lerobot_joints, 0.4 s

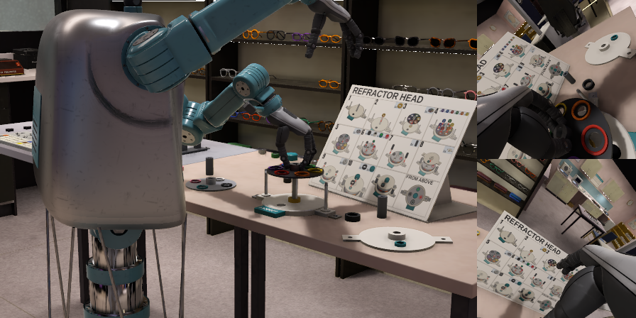R joints 128 9 -97 83 86 -81 74, 526 13 1230, 0 0 -100, 100 0 0, 96, tips 15 -12 123, 21 106 124, 4 106 125. L joints 47 18 -54 119 22 -96 42, 442 28 968, 2 1 -100, -92 39 -1, 18, tips 15 -30 124, 24 -63 126, 6 -63 125. Torso joints 342. Base. Camera -248 -1535 1340, 32 92 -21, 94 -33 0
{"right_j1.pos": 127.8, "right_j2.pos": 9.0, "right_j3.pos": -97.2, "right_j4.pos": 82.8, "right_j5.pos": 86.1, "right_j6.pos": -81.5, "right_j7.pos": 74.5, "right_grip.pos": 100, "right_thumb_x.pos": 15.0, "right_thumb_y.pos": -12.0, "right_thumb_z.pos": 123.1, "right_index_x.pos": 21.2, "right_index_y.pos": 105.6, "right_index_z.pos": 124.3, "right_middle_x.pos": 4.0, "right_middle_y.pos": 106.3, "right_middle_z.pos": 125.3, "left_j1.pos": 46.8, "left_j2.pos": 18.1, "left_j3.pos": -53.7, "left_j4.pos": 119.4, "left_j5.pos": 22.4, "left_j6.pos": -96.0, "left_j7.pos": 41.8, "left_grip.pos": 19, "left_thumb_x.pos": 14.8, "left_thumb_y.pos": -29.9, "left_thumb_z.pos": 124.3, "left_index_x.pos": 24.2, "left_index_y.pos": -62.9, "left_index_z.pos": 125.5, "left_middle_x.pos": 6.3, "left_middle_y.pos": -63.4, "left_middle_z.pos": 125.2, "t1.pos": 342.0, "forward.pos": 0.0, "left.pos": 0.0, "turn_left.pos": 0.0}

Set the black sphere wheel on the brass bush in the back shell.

{"right_j1.pos": 127.8, "right_j2.pos": 9.0, "right_j3.pos": -97.2, "right_j4.pos": 82.8, "right_j5.pos": 86.1, "right_j6.pos": -81.5, "right_j7.pos": 74.5, "right_grip.pos": 100, "right_thumb_x.pos": 15.0, "right_thumb_y.pos": -12.0, "right_thumb_z.pos": 123.1, "right_index_x.pos": 21.2, "right_index_y.pos": 105.6, "right_index_z.pos": 124.3, "right_middle_x.pos": 4.0, "right_middle_y.pos": 106.3, "right_middle_z.pos": 125.3, "left_j1.pos": 43.4, "left_j2.pos": 19.2, "left_j3.pos": -55.5, "left_j4.pos": 117.2, "left_j5.pos": 19.3, "left_j6.pos": -90.7, "left_j7.pos": 41.6, "left_grip.pos": 4, "left_thumb_x.pos": 17.1, "left_thumb_y.pos": -51.1, "left_thumb_z.pos": 117.6, "left_index_x.pos": 22.2, "left_index_y.pos": -49.9, "left_index_z.pos": 121.5, "left_middle_x.pos": 6.0, "left_middle_y.pos": -53.6, "left_middle_z.pos": 121.3, "t1.pos": 342.0, "forward.pos": -0.1, "left.pos": -0.1, "turn_left.pos": 0.0}
